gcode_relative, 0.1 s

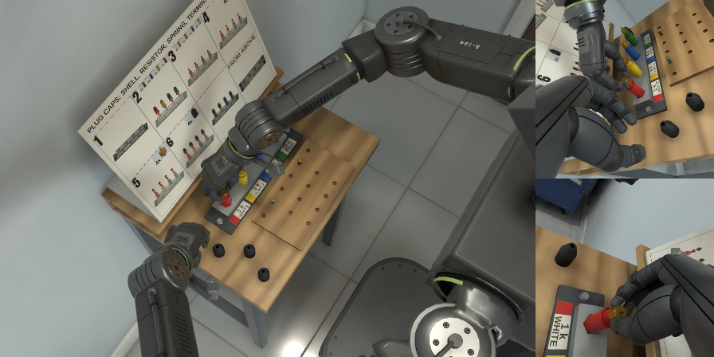R 531 89 82, 0 -2 -100, 46 89 -2, 7, tips 10 31 104, 20 50 105, 6 51 105, -9 34 52, -18 34 47. L 481 231 143, 0 0 -100, -38 93 0, 21, tips 13 -23 105, 20 -57 106, 5 -56 106, -8 -34 55, -18 -32 50. Base. Camera 187 399 1189, 24 -32 -92, -83 -56 -2

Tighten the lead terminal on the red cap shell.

T1 G91 G1 X-0.1 Y0.5 Z0.4 A0.1 B0.0 C-12.8 S0.0
T1 M100 (thumb) 0.5 1.9 -1.1
T2 G91 G1 X0.0 Y0.0 Z0.0 A0.0 B0.0 C0.0 S21.4
